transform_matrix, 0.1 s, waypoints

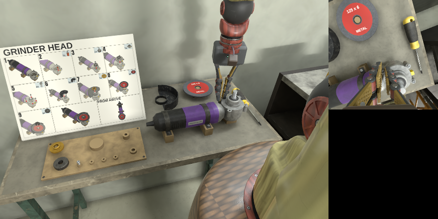R 466 -160 898, -1 0 -100, -47 -88 0, 7. Camera -31 256 1345, 71 -29 -64, -39 -92 -2
matrix: 0.885 -0.466 -0.006 0.466 -0.466 -0.885 0.004 -0.160 -0.007 -0.001 -1.000 0.898; gripper: 0.007

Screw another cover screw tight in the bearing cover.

matrix: 0.846 -0.533 0.002 0.467 -0.533 -0.846 -0.003 -0.161 0.003 0.002 -1.000 0.898; gripper: 0.000
